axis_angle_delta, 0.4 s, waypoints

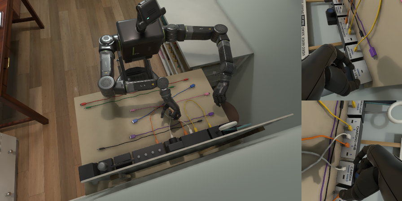R 641 22 84, 60 -44 -67, 61 79 3, 42, tips 15 4 125, 16 79 112, 7 43 74, -10 40 66, -21 39 59. L 643 379 91, 75 21 -63, -27 96 0, 13, tips 15 -27 124, 15 -67 126, 6 -44 75, -10 -40 66, -21 -39 60. Base. Camera 896 -228 997, -39 18 -90, 30 95 6

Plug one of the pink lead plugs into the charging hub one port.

right position: -3.4 -4.6 -0.2; rotation: 0.07 0.10 -0.99 13.7; gripper: 2.5; thumb: 0.1 1.4 -1.8; index: 0.2 -1.0 -0.4; middle: 0.0 0.0 -0.1; ring: 0.0 0.0 0.0; little: -0.1 0.0 0.0
left position: -3.0 -0.5 -0.5; rotation: 0.00 0.01 1.00 17.3; gripper: 1.3; thumb: 0.0 0.0 0.0; index: 0.0 -0.1 0.0; middle: 0.0 0.1 0.0; ring: 0.0 0.0 0.0; little: -0.1 0.0 0.0
